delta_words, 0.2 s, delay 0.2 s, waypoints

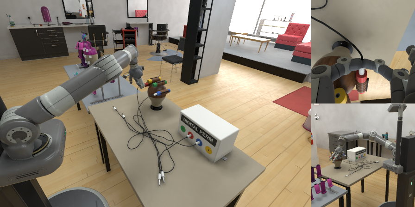R -101 547 1139, 19 96 22, -53 -9 85, 0, tips 0 -13 158, 30 101 173, 0 7 161, -30 102 173. Camera 724, 2 52 85, 100 -3 0

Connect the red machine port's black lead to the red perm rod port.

R left 1 up 1 ccw 1 open 21t500490499i500523484m500514500r500523484
